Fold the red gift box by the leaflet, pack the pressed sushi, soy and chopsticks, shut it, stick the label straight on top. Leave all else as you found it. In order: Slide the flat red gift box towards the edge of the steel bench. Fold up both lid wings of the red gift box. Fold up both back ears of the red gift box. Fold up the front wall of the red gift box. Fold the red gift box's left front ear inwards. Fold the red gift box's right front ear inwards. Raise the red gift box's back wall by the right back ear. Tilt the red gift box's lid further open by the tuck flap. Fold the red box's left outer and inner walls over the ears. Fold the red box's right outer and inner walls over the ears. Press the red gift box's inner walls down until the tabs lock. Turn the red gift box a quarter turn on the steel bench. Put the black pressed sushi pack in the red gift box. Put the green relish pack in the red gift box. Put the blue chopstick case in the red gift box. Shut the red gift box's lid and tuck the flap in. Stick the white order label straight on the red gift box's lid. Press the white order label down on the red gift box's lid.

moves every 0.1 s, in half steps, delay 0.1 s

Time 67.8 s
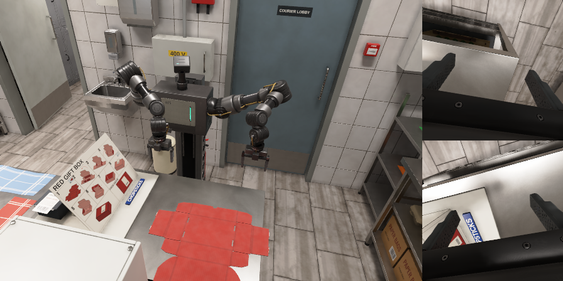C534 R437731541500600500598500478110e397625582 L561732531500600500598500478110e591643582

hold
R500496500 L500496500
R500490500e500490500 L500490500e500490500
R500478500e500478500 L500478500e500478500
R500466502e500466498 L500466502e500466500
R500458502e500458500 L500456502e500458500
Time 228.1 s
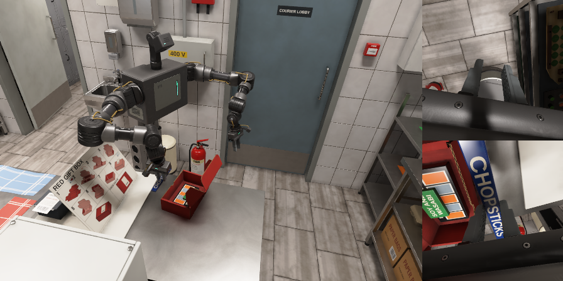C534 R446733506504598522404498529023e386648480 L545750597515598485443496418030e556661660

R594522501504510495500
R558518503502506496500
R527510503500504497500
hold
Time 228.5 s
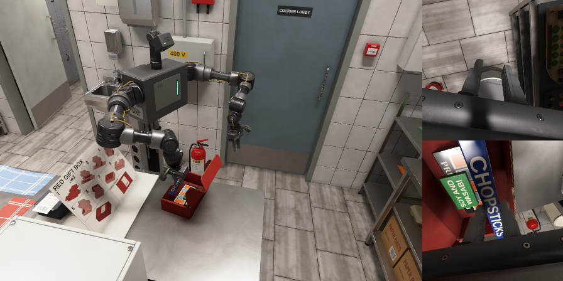C534 R465737506508597524406499535023e402650481 L545750597515598485443496418030e556661660

hold
hold
R500530500
R502558499
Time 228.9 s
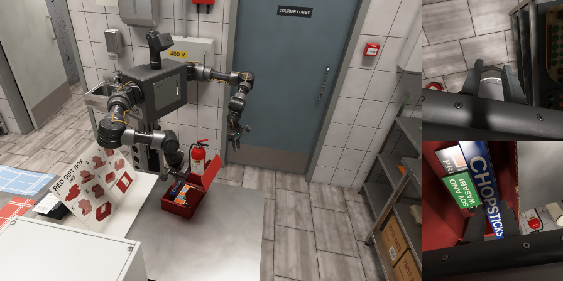C534 R466737506510597524407500536023e402650481 L544750597515598485443496418030e556661659

R500574500
R502566499
R500552500
R500538500
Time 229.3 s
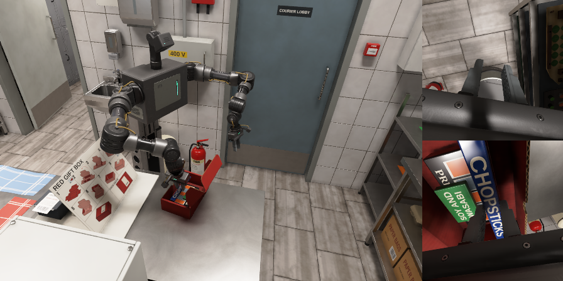C534 R467749506509597524407500536023e404657481 L545750597515598485443496418030e556661660

R498520501
R498508501500500500508
hold
hold
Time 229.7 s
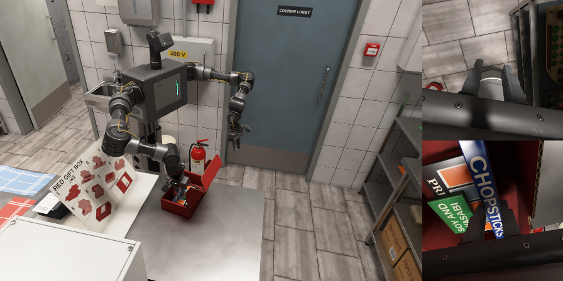C534 R466754506509597524407500536023e405660481 L545750597515598485443496418030e556661660

hold
hold
hold
R500482500 L486494470491514504470
R500460500e495472496 L471490439481530508500
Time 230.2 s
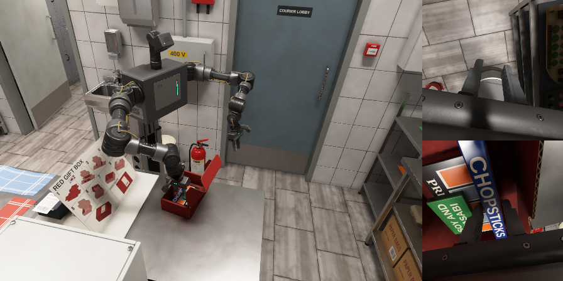C534 R466754506509597524407500536031e405660481 L545750597515598485443496418030e556661660

R502424499e489454498 L459488404471546511500
R500398500e484440499 L454490388464556508500
R507376493498502501500e486430500 L454490378459560505500
R513368483496504501540e495426506 L458492375458560500500
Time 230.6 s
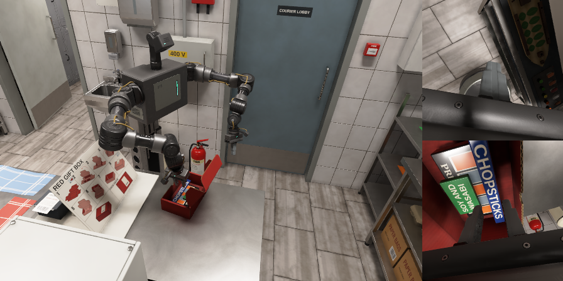C534 R467739505510597524407500536031e403653481 L537748578501593464422478442000e555665659

R527368473494506499540e503422510 L460494371458558496500
R536370467492506496540e507414517 L458498365457558491500
R544372469493504493536e511410522 L453502362455558488500
R551372478493502487500e510406527 L447506361454556484500
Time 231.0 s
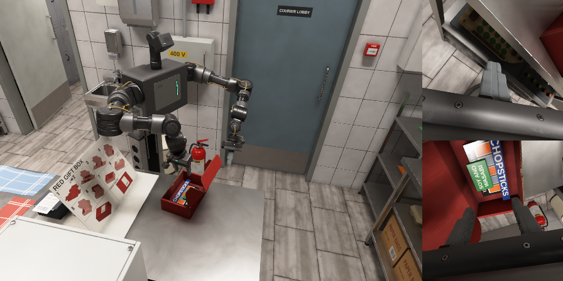C534 R472714500512597519408504540065e402638482 L529747553485581443406471483000e553672653

R566378492496500481500e513420528 L441512363454554481500
R582392505498498477500e521440527 L435518367458552479500
R606418508500496473500 L422524377460552479500
R626444504503492473500 L414526387463548480500
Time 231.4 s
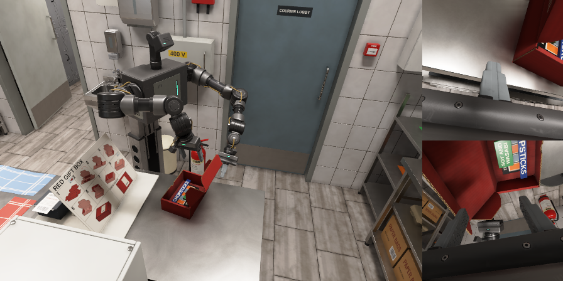C534 R485691499525595517409516539080e405622488 L517750527471565430405484525000e544681637

R639470494505492477500 L420528415473538483500
R638488487505492479500 L435524443483526487500
R615504489504494485500 L461516473491514494500
R586512493
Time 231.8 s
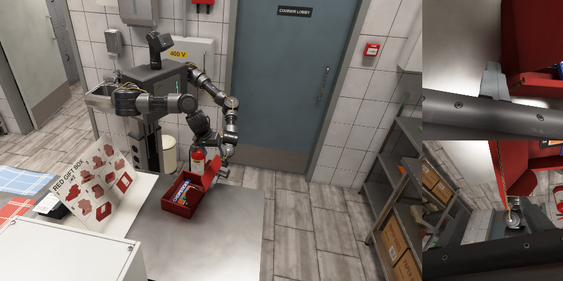C534 R511685498537590522411529535080e420622492 L503755512460558429412499548000e531687621

R544512496501500494500
R519506499500500497500
R500502497
hold
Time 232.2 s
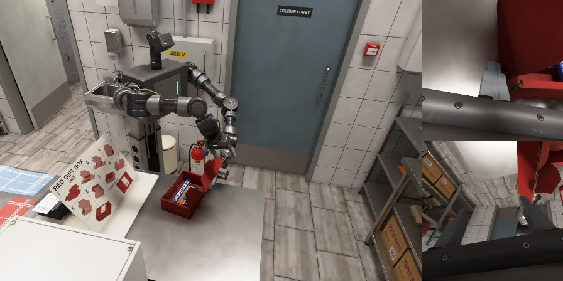C534 R519687497540589523411531534080e429624495 L502755512459557428413500549000e529688620

hold
hold
hold
R501500502 L500498503
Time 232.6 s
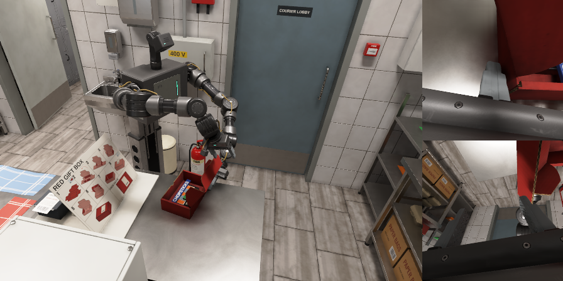C534 R519687497540589523411531535080e429624495 L502755512459557428413500549000e529688620

hold
L500498500
hold
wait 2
R503518505500500500494 L494500502
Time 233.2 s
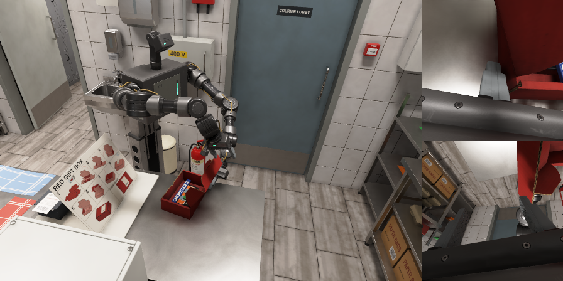C534 R519687497540589523411531535080e429624495 L502755512459557428413500549000e530688620

R507538507 L490500503
R510552510 L490500503502500499500
R507546510
R480528517
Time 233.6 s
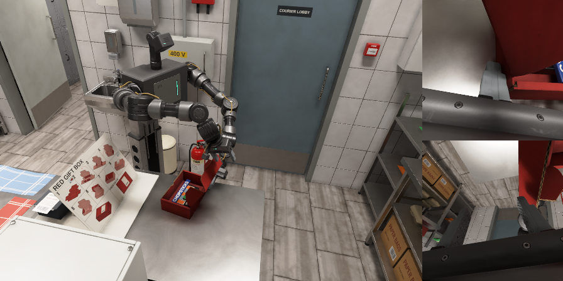C534 R521694498540589523411531535074e430628495 L501755512460557429413500549000e530688620

R452506522
R431492527
R423492530
R410502535500502503500 L500500500
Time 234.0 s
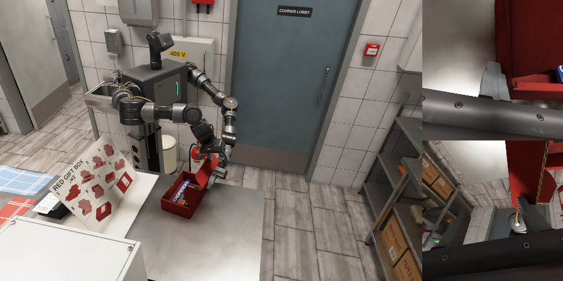C534 R512696503540589523411531535073e423630490 L501755512460557429413500549000e530688620

R397516542500502510500
R395536543502502523500e454500486
R401554541502500538500e492494499
R418564534503500542500
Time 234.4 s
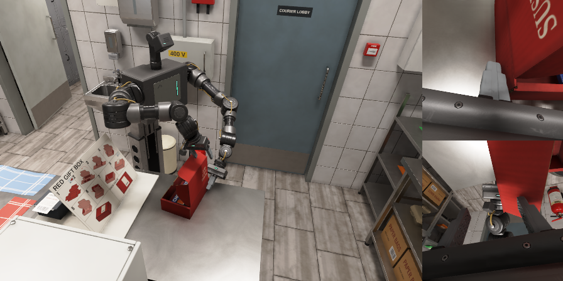C534 R493700510532592522410523536073e409631486 L501755512460557429413500549000e530688620

R434566528501500539500
R445566522502500533500
R449566522500500527492
R451566520497500510500
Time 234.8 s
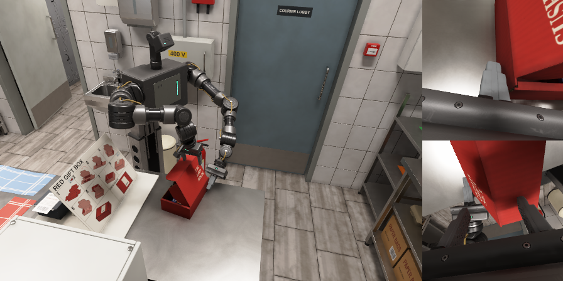C534 R481711515511597523407502536074e413632486 L501755512460557429413500549000e530688620

R452566519492500489486
R462562515489500471500
R471556511486500463494e424546476
R485550506485500459500e427546481
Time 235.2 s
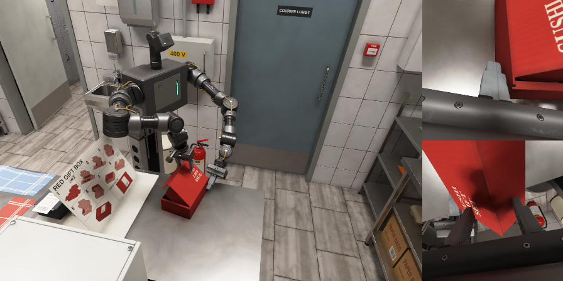C534 R471724519516597517407509536054e408639483 L501755512460557429413500549000e530688620

R497542502484500457493
R506534498484500457500
R509528496484500460497
R508524497486500466500
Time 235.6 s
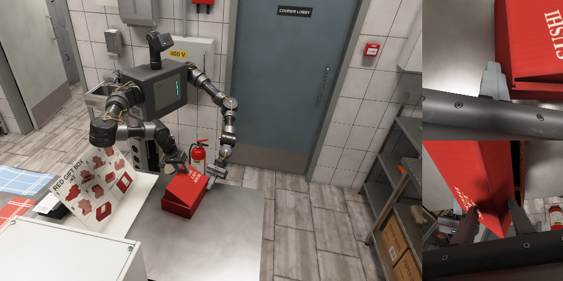C534 R470732519542590508413537534045e395649480 L501755512460557429413500549000e530688620

R502522499489500474500
R496520501494500482500
R492518503496500488500
R492512503
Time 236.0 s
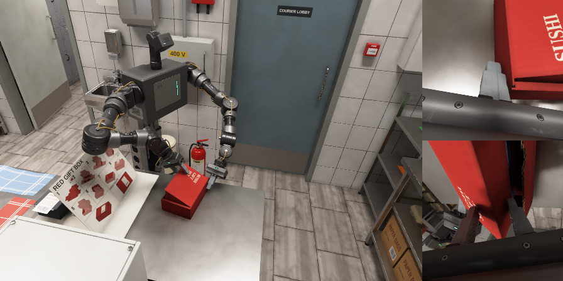C534 R470736519556583502421553531045e386657479 L501755512460557429413500549000e530688620

hold
R498502501500500500500
hold
R500500500
hold
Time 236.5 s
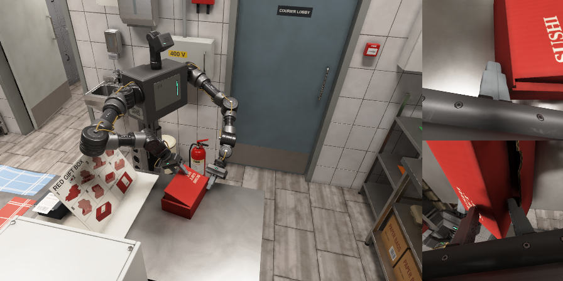C534 R469737520558582501422554530046e383660479 L501755512460557429413500549000e530688620

R494504502501500504514
R483510504505500514500
R479518508509498523500
R480522507512498531500
R486522505513500532500
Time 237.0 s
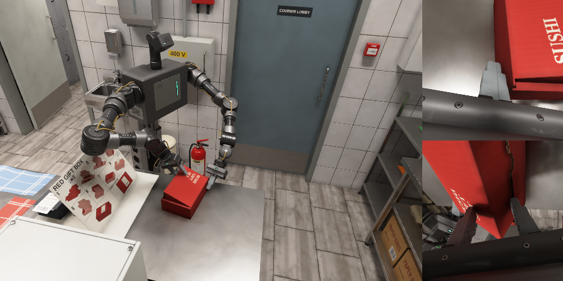C534 R466738520551586504418548532060e385658479 L501755512460557429413500549000e530688620

R489524505513500532500
R491522504510500527500e551484503
R492520503508500521500
R497514502505500514500
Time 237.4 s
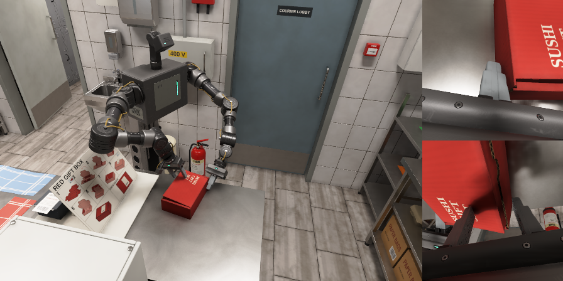C534 R464743521533594512410528534060e394655480 L501755512460557429413500549000e530688620

R498508501503500508500
hold
hold
R500472500
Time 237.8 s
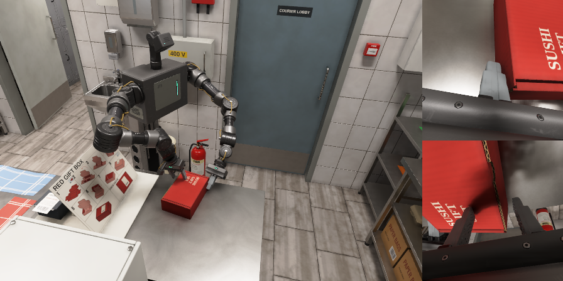C534 R464744521527595514409521535060e398654480 L501755512460557429413500549000e530688620

R500440500500500500470 L503496505
R503406505497500500500 L517478527
R507390510494498502500 L532458551
R518384519483492504500e545402522 L538446571
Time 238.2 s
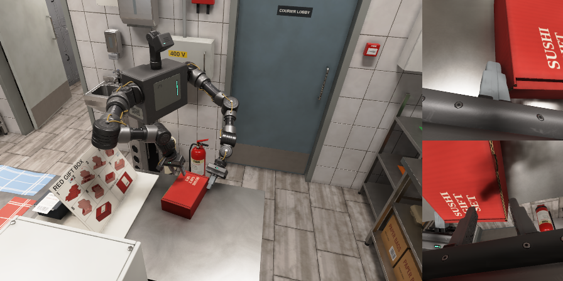C534 R464735521527595513409521535043e397649480 L502754513460558429413500549000e531687621

R532384524473486507500 L534444579
R535386529468482510500 L522446583
R536386533471484511500e586370566 L512446582
R532388534479488508500e559370573 L498448583
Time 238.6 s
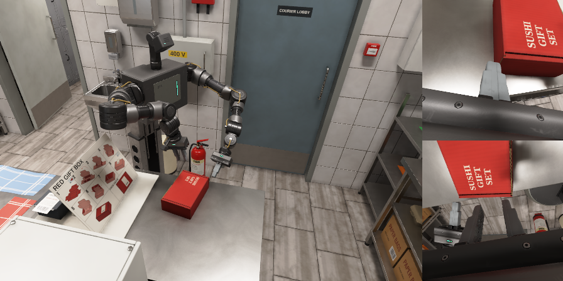C534 R468713525523597501406522525030e408629486 L508743528460557429413500549000e544680636

R529390534485492506500e536384570 L491454580500500500540
R523406528 L489470554500500500540
R517430520 L499486526499500496540
R510462507500500500500 L519488513501494477540
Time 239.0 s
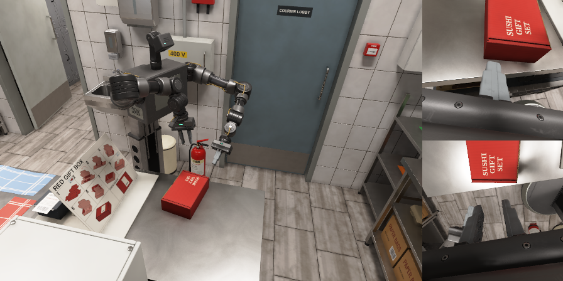C534 R474692532519598491403520516030e416607499 L507735542460557428413500549000e551674649

R504486499 L540482521503486456540
L553476533514474451540e507418495
L559476544525464460537e499404478
L560478553531458475500
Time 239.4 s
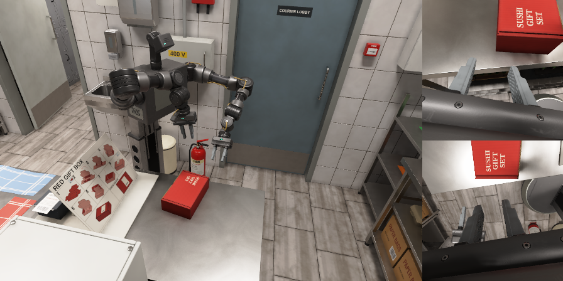C534 R475687532519598491403520516030e416604501 L512732545475564427411516544051e553665651

L561484565534456486500
L563486578537454493500
L565486594542454500500
L563492612545452505500e490424503
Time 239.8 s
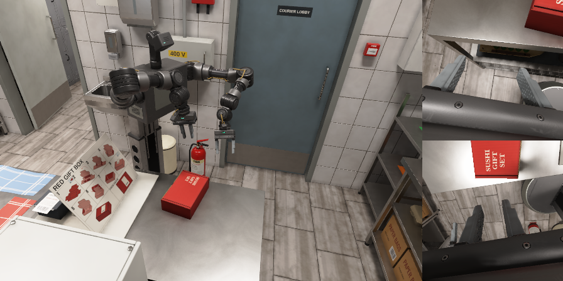C534 R475687533519598491403520516030e417604500 L524728556505579439406524523080e552649648

L563498627549450510500
L560506632545456512500
L555504625540466511500
L548504606529480509500
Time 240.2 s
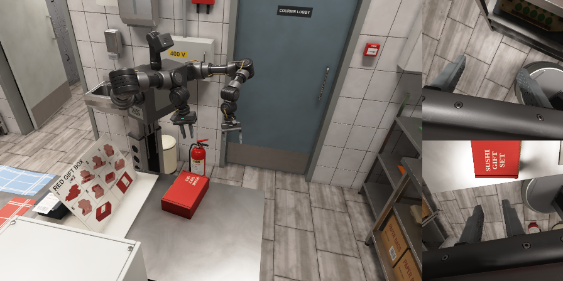C534 R475687533519598491403520516030e416604501 L536727578517593468402517499080e551638650

L536500578516490506500
L520498542
hold
L501500502501498502500
